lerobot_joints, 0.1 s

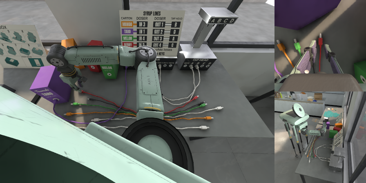R joints -17 93 -84 106 89 -84 25, 383 511 66, -3 21 -98, 99 14 0, 25. Torso joints 609. Base. Head 24 57. Camera 220 29 546, 50 22 -84, 41 -91 0
{"j1.pos": -17.4, "j2.pos": 92.8, "j3.pos": -83.5, "j4.pos": 105.7, "j5.pos": 89.2, "j6.pos": -84.3, "j7.pos": 25.2, "grip.pos": 21, "t1.pos": 609.3, "forward.pos": 0.0, "left.pos": 0.0, "turn_left.pos": 0.0, "pan.pos": 24.0, "tilt.pos": 56.9}

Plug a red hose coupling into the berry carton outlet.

{"j1.pos": -17.4, "j2.pos": 92.7, "j3.pos": -83.7, "j4.pos": 105.7, "j5.pos": 89.0, "j6.pos": -84.2, "j7.pos": 25.3, "grip.pos": 21, "t1.pos": 609.2, "forward.pos": 0.2, "left.pos": 0.2, "turn_left.pos": 0.0, "pan.pos": 24.1, "tilt.pos": 56.8}
